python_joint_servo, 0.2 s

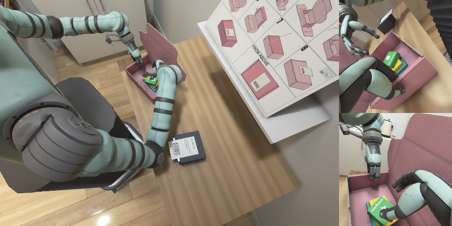R joints 22 19 -22 106 75 -82 31, 426 -28 866, -23 44 -87, 80 59 9, 51, tips 12 7 105, 18 71 106, 4 71 105. L joints 35 36 -37 94 98 -83 -28, 430 109 808, 0 0 -100, 1 100 0, 8, tips 12 -28 104, 16 -49 105, 5 -50 105. Torso joints 272. Base. Camera 147 -422 1506, 27 27 -92, 72 -70 1
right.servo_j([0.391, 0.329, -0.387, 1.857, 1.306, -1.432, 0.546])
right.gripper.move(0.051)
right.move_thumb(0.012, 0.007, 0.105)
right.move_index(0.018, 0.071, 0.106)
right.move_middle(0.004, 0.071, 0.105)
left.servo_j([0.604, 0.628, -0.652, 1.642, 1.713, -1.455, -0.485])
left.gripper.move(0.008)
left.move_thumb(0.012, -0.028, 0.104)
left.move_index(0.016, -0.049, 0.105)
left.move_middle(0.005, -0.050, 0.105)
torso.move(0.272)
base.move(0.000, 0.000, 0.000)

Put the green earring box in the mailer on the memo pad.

right.servo_j([0.404, 0.400, -0.363, 1.898, 1.421, -1.467, 0.309])
right.gripper.move(0.047)
right.move_thumb(0.013, 0.012, 0.105)
right.move_index(0.018, 0.068, 0.106)
right.move_middle(0.004, 0.070, 0.105)
left.servo_j([0.635, 0.679, -0.641, 1.728, 1.765, -1.492, -0.409])
left.gripper.move(0.013)
left.move_thumb(0.013, -0.025, 0.104)
left.move_index(0.016, -0.052, 0.105)
left.move_middle(0.005, -0.054, 0.105)
